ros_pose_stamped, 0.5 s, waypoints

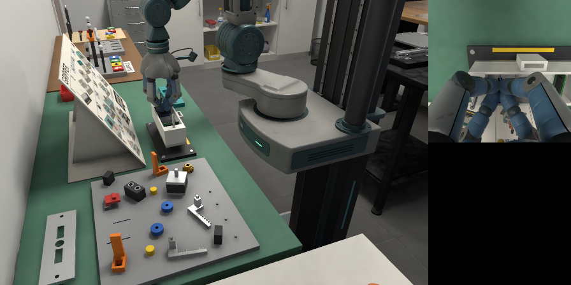R 372 -139 944, 1 1 -100, 71 70 1, 6, tips 0 -13 156, 11 0 156, 0 12 155, -12 0 155. Base. Camera 545 741 1359, -30 -80 -53, -93 36 -1
pose: {position: {x: 0.3725, y: -0.1393, z: 0.9437}, orientation: {x: 0.387, y: 0.922, z: 0.004, w: 0.002}}
gripper: {position: 0.0057}
thumb: {thumb_x: 0.0000, thumb_y: -0.0127, thumb_z: 0.1558}
index: {index_x: 0.0113, index_y: 0.0000, index_z: 0.1559}
middle: {middle_x: 0.0000, middle_y: 0.0120, middle_z: 0.1554}
ring: {ring_x: -0.0115, ring_y: 0.0000, ring_z: 0.1553}
base: {forward: 0.0000, left: 0.0000, turn_left: 0.000}

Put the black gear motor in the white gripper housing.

pose: {position: {x: 0.3720, y: -0.1398, z: 0.9463}, orientation: {x: 0.387, y: 0.922, z: 0.004, w: 0.002}}
gripper: {position: 0.0099}
thumb: {thumb_x: 0.0000, thumb_y: -0.0143, thumb_z: 0.1569}
index: {index_x: 0.0146, index_y: 0.0000, index_z: 0.1578}
middle: {middle_x: 0.0000, middle_y: 0.0145, middle_z: 0.1576}
ring: {ring_x: -0.0144, ring_y: 0.0000, ring_z: 0.1572}
base: {forward: 0.0001, left: 0.0000, turn_left: 0.000}
